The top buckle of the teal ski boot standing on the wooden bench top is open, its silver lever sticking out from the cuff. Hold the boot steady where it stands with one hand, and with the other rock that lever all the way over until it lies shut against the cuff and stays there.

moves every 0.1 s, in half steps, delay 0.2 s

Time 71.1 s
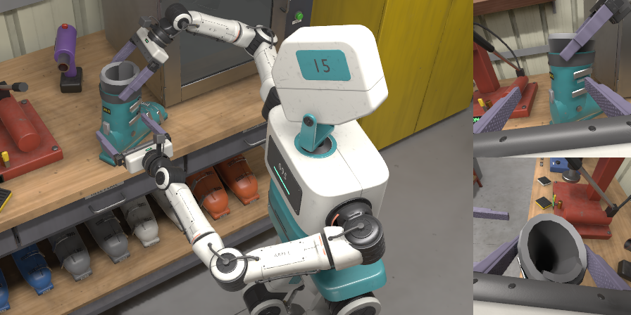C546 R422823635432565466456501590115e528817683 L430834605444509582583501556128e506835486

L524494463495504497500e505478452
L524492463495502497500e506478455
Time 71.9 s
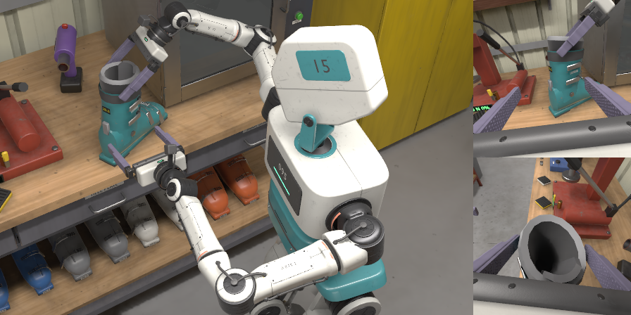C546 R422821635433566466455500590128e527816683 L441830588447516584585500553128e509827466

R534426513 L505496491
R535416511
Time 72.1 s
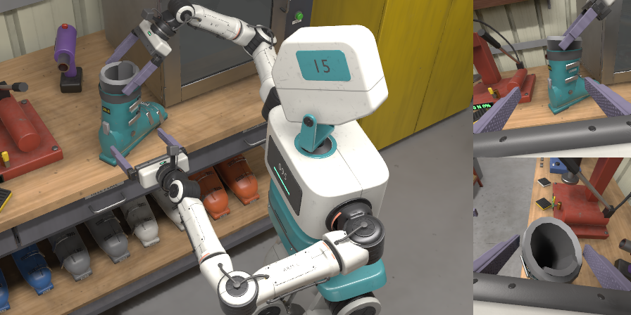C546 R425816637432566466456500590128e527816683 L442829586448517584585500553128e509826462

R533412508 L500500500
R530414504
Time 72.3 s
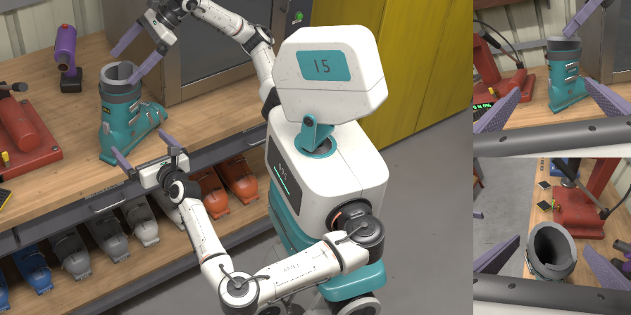C546 R429807638432565466456500590128e525816682 L443829585448517584585500553128e510825461

R523428500
R518448497
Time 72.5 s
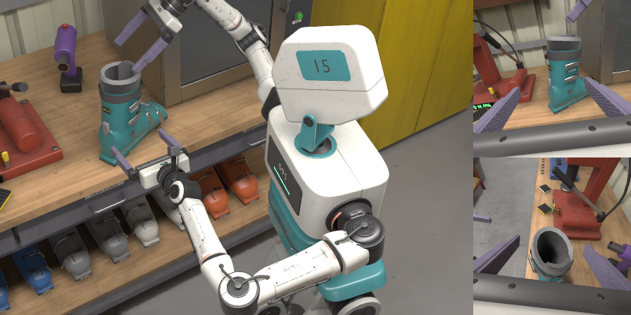C546 R433798639432566466455500590128e521814681 L443829585448517584585500553128e510825461

R508472498
hold
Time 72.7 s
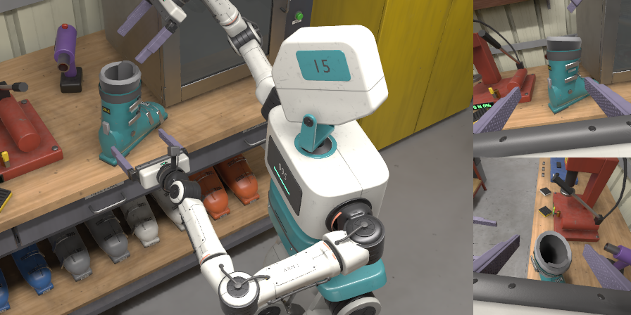C546 R435790639433566466455500590128e515811680 L443829585448517584585500553128e510825461

hold
hold
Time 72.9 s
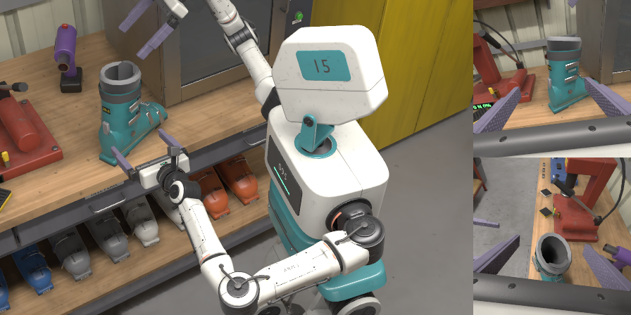C546 R436788638433566466456500590128e512810679 L443829585448517584585500553128e510825461

hold
R500500500
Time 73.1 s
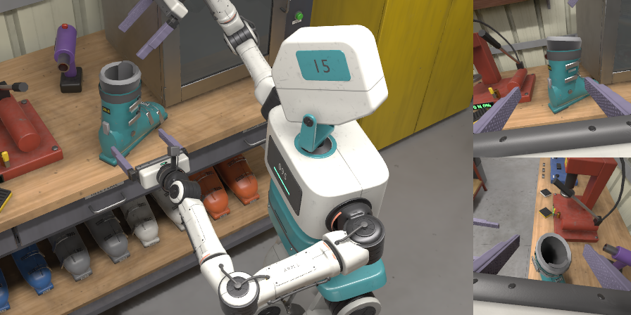C546 R436788638433566466456500590128e512810679 L443829585448517584585500553128e510825461

hold
hold
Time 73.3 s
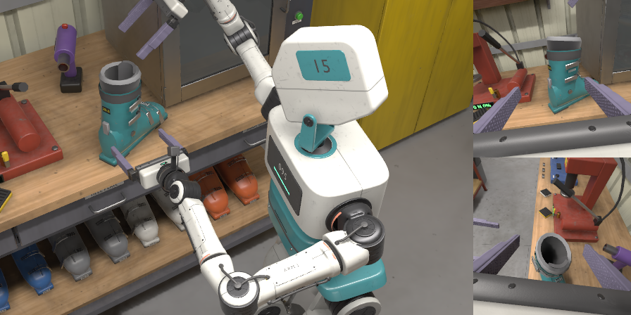C546 R436788638433566466456500590128e512810679 L443829585448517584585500553128e510825461

hold
hold
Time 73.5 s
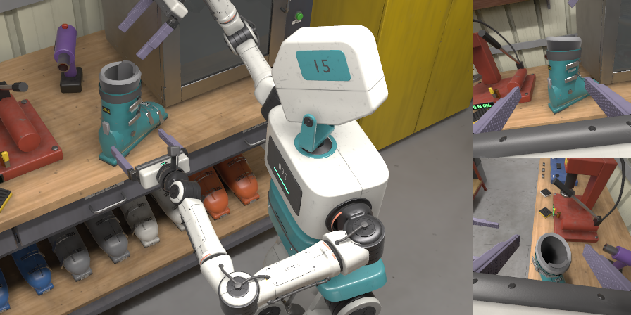C546 R436788638433566466456500590128e512810679 L443829585448517584585500553128e510825461

hold
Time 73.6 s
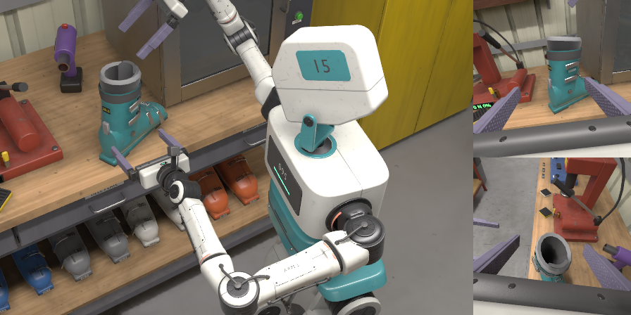C546 R436788638433566466456500590128e512810679 L443829585448517584585500553128e510825461

hold
hold
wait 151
done
